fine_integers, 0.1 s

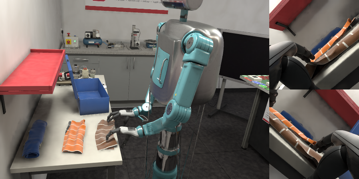R 341 -84 8, 62 2 -78, 78 2 62, 91, tips 15 -6 125, 21 100 126, 4 100 125. L 363 103 8, 62 -2 -79, -78 3 -62, 92, tips 15 6 124, 21 -100 125, 4 -101 125. Base. Camera 512 1192 768, -20 -91 -37, -98 19 6
34082,-8450,777,18139,18668,6534,9149,1496,-643,12457,2094,9981,12557,425,10032,12542,36255,10305,812,-18009,18787,-6498,9174,1512,638,12399,2105,-10009,12496,406,-10062,12529,0,0,0

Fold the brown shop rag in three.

34157,-8506,706,18162,18669,6495,9124,1505,-635,12461,2087,9975,12559,431,10055,12540,36261,10284,695,-17989,18843,-6483,9143,1526,563,12394,2096,-9951,12478,416,-9984,12497,5,1,0
